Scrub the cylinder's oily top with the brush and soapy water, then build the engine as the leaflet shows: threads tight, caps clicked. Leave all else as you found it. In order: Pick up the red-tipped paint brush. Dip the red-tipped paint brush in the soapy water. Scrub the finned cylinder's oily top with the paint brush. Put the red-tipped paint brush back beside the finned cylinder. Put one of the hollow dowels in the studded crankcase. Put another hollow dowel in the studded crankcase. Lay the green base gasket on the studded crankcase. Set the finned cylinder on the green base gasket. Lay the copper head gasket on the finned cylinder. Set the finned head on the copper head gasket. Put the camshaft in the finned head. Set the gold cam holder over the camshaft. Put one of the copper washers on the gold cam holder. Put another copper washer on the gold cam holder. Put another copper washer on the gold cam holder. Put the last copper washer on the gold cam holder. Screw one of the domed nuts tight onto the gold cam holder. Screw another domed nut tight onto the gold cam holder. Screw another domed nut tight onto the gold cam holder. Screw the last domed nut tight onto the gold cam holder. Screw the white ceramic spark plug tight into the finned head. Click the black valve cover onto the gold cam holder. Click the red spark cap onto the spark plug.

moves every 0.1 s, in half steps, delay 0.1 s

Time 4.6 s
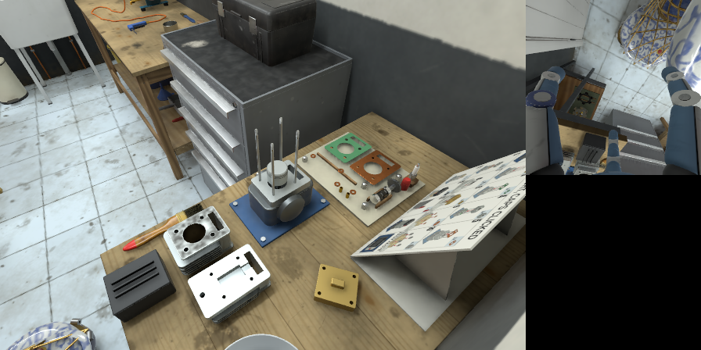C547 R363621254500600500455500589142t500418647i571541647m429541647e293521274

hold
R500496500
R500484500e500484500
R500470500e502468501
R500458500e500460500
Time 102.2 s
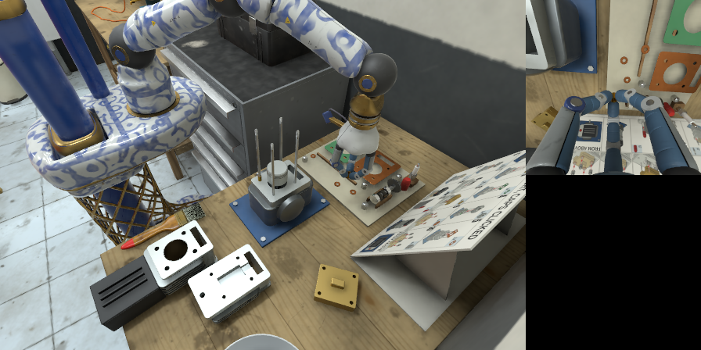C547 R546625371500600499599500511006t500490647i510506647m491505647e482540412

R450406507502570501500m502498499
R448416506502574501500
R447424505499574502500
R446430507499574502500
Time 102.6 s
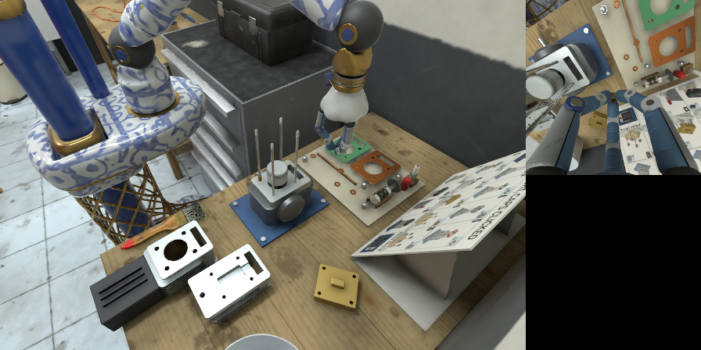C547 R535605372501600500591499459006t500489647i510506647m490505647e474524419

R446436507501574503500
R446442507501574503500
R447448505499572502500
R448452508500572500500
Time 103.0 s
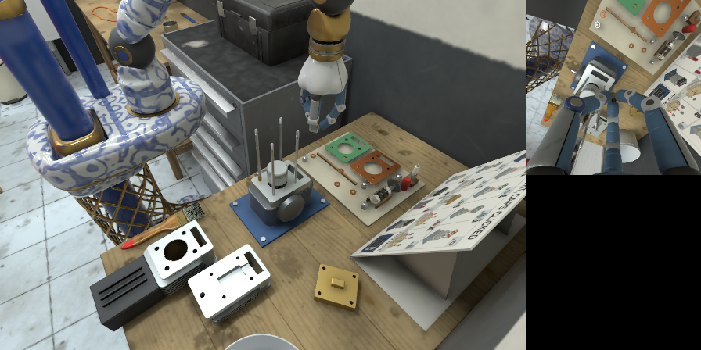C547 R523591374500600500556500417006t500489647i510506647m490505647e465513426

R448458508502574501500
R447464505501574503500
R448472506499570502500e472478528
R457492507499560502500
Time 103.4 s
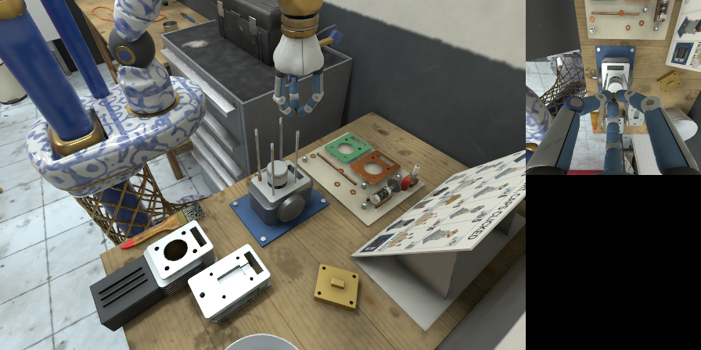C547 R512583375500600500503500400006t500489647i510506647m490505647e457506431

R466510504499546502500
R483510500500526500500
hold
R499500502
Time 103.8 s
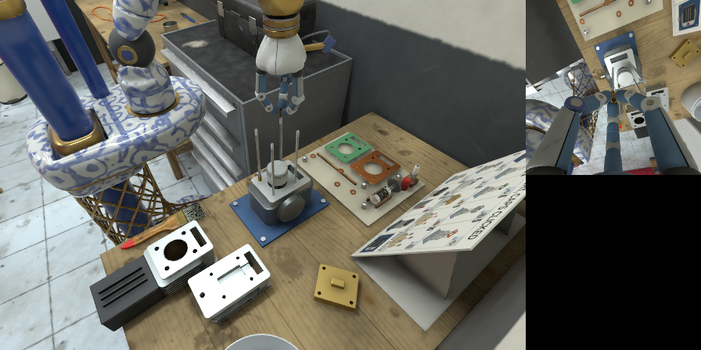C547 R506584376500600500474500403006t500489647i510506647m490505647e453503435

hold
R500502500
R499506502
R500512504
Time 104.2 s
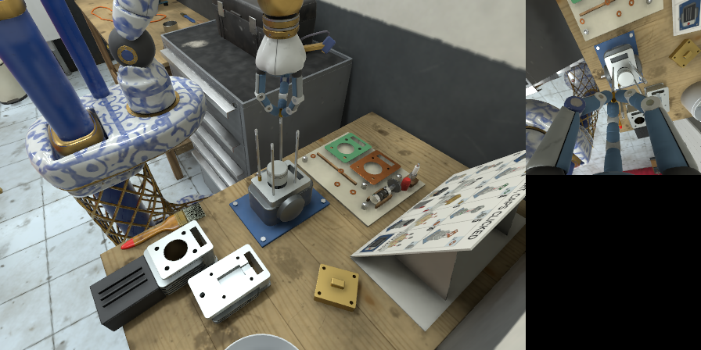C547 R506584376500600500475500403006t500489647i510506647m490505647e453503435

R501512503
R500510500
hold
hold
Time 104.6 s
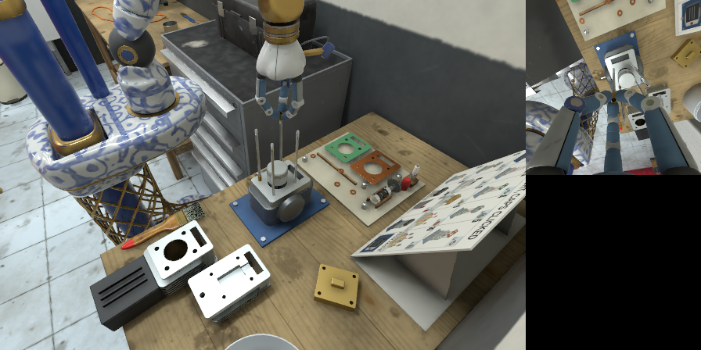C547 R506586376500600500475500403006t500489647i510506647m490505647e454504435

hold
R500510500
R500518500
R500522500
R497520501
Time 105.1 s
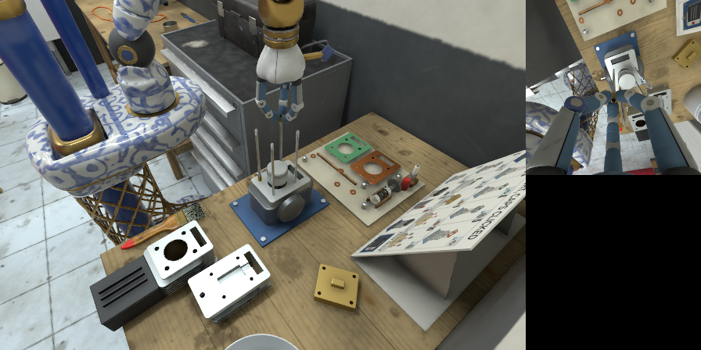C547 R506589376500600500475500403006t500489647i510506647m490505647e455504435

R500512500
R500504500
Rm503500499
hold
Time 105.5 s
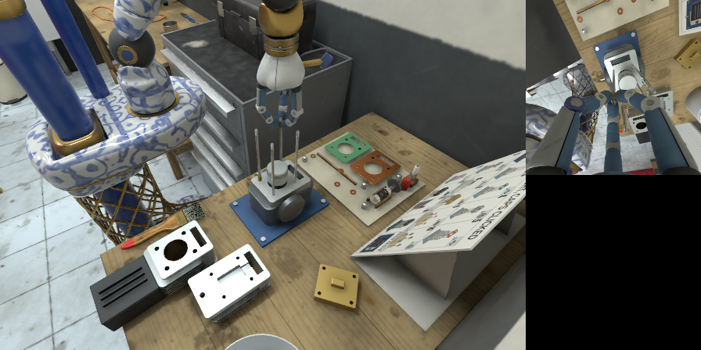C547 R506591376500600500475500403006t500489647i510506647m490505647e455505435

R500502500
R500520500
R500540500
R500556500
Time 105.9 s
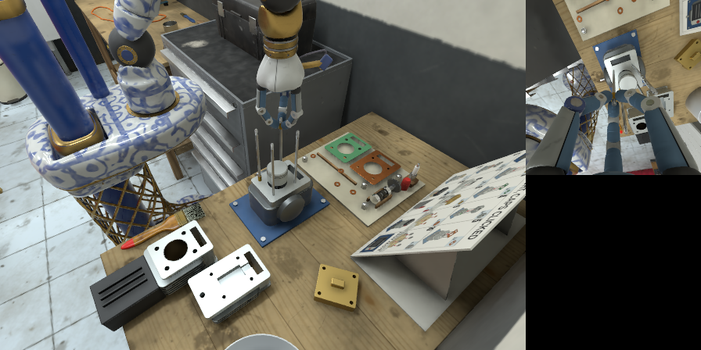C547 R505593376500600500475500403006t500490647i510506647m491506647e456505435

R500562500497500501500
R499554502488500504500t500502499i497499499m502498499
R500538504479500505500i498499499
R500524506472500506500
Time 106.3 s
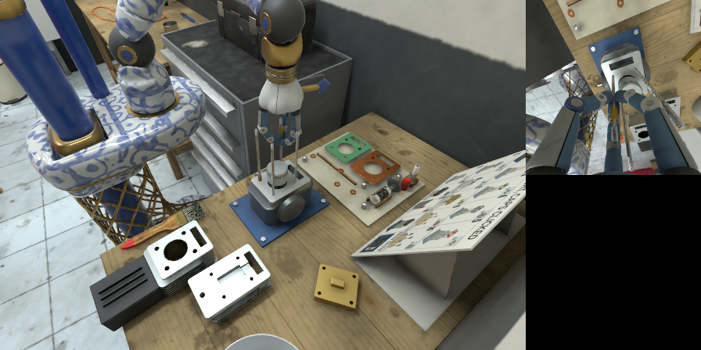C547 R506607376498600494475494403004t500490646i509505646m492505646e461509437

R500518506469500509500
R500514506467498509500
R502512505467498509500
R502514505467500509500m502500499
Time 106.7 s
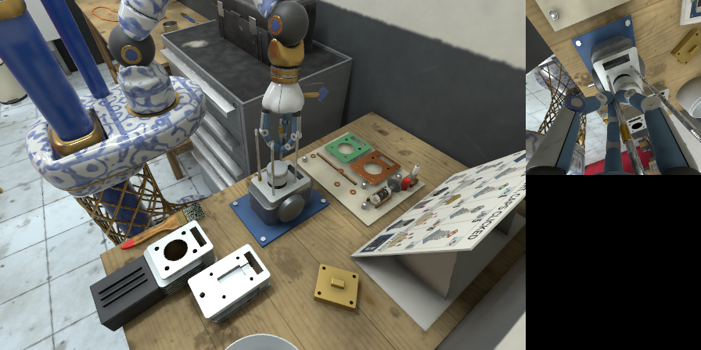C547 R506610377493596475476474406004t500491646i510506647m492505646e463511446

R502514505469500508500
R500508504479500505500
hold
hold
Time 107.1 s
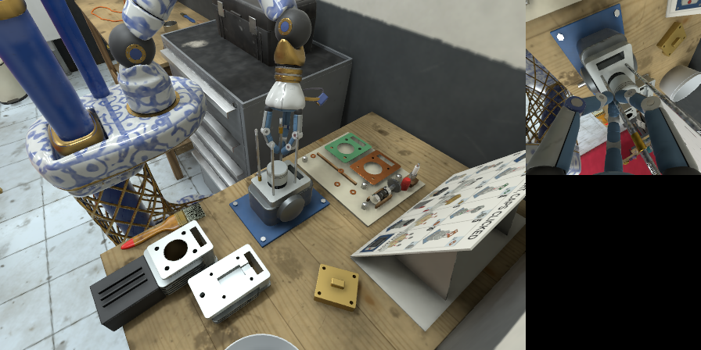C547 R506613377488589455478454414004t500491646i510506647m492506646e467517459

Ri498498499
R500500500i499500500m501500500
Rt500499500i500501500m499500500
Rt500498500i501501500m499501500
Rt500497500i502501500m498501500
Rt500497500i503501500m497502500
Rt500497500m497502500
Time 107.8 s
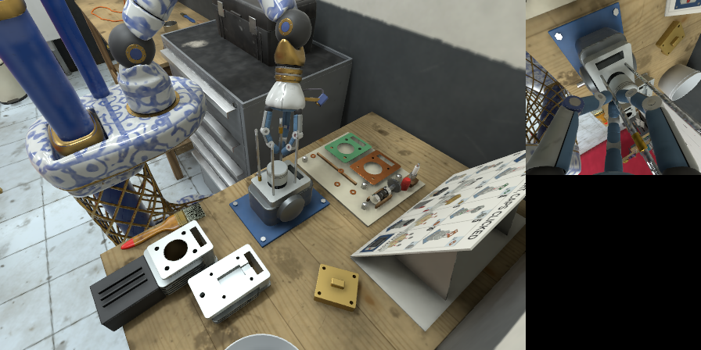C547 R506613377488588455478453414009t500488646i512507647m490507646e468517459

Rt500497500i501500499m497501500
R500498500
R499490502503500499500
R501478503504500500500
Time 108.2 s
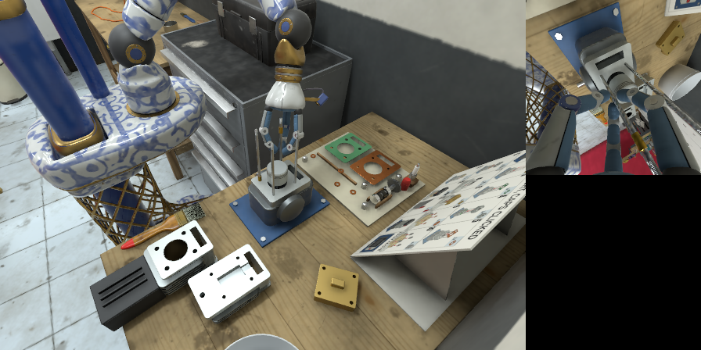C547 R506612377488588455478453414013t500485646i513507646m488508646e467517459

R501462503
R502450505
R502440505503500499500
R502438505
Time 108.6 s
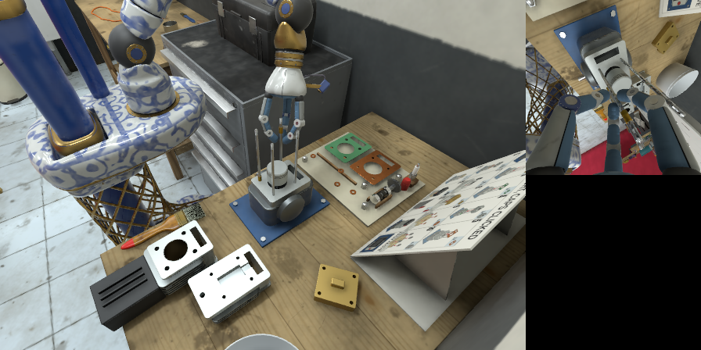C547 R506601379489590457478456413014t500485646i513507646m487508646e462512459

R501446503
R501456503
R502476501
R500492500
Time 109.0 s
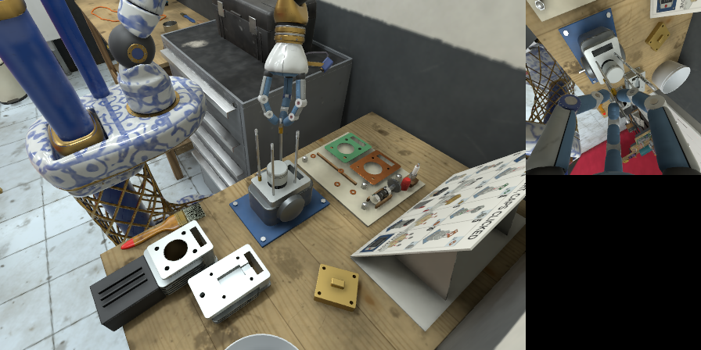C547 R506592379489590457478456413014t500485646i513507646m487508646e458509458

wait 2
Rt500502500i499499500m502499500
Rt500504500i497498500m504497500
hold
Rt500504500i496498500m504497500
